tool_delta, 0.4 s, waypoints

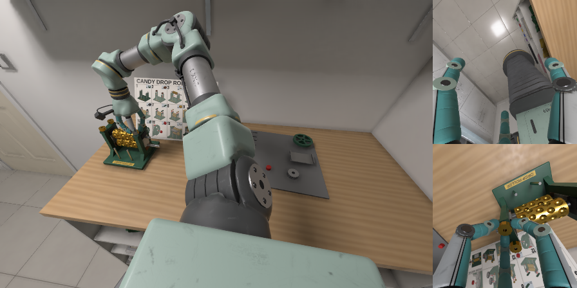R -325 415 534, 0 100 -1, -42 1 91, 25, tips 0 -20 147, 18 10 147, -18 11 147. L -423 148 -22, 0 100 0, 18 0 98, 142, tips 0 82 147, 71 -41 147, -71 -41 147. Base. Head -80 42. Camera 581, 0 67 74, 100 0 0

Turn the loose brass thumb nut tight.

R500500500500500517480t500513495i485491492m516491493 L500500500500500500500 B500500500 E500500
